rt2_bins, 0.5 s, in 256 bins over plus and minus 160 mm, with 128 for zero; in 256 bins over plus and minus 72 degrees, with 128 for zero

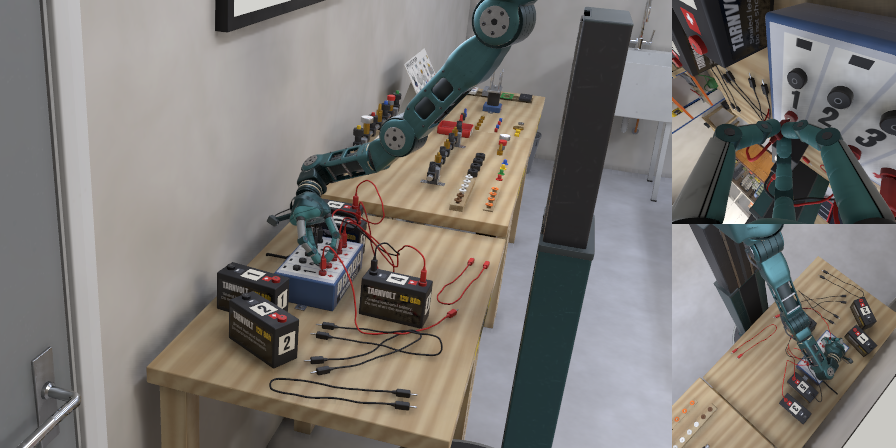R 411 71 106, -45 50 -74, -41 -85 -32, 6, tips 0 -14 151, 5 3 150, -12 7 151. Base. Camera -56 1632 888, 25 -89 -39, -95 -30 6

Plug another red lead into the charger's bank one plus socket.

0 128 128 126 128 128 128 255 128 129 127 128 128 128 130 126 126 128 128 128
